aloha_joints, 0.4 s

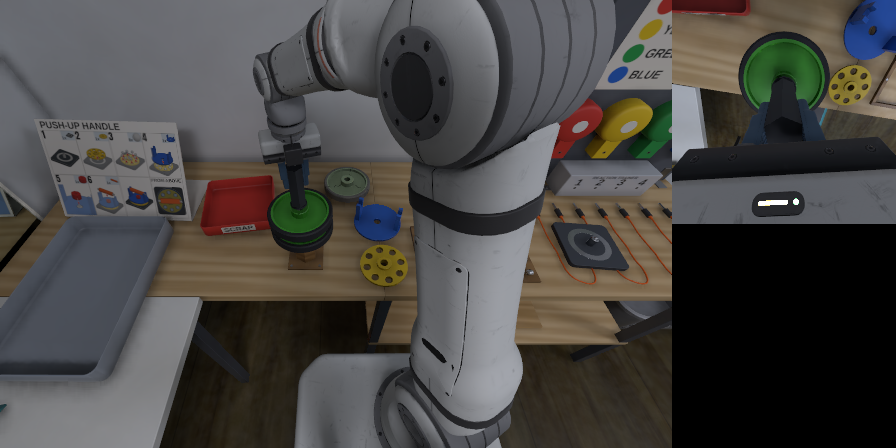R joints -29 14 104 0 62 -166, 478 235 301, 0 0 -100, 26 -97 0, 32. Torso joints 517. Base. Camera -1 150 742, 63 0 -78, -1 -100 0
[-0.512, 0.250, 1.811, 0.000, 1.083, -2.891, 0.29, 0.517, 0.000, 0.000, 0.000]

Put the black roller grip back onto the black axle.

[-0.514, 0.257, 1.816, -0.002, 1.072, -2.688, 0.00, 0.517, 0.000, 0.000, 0.000]
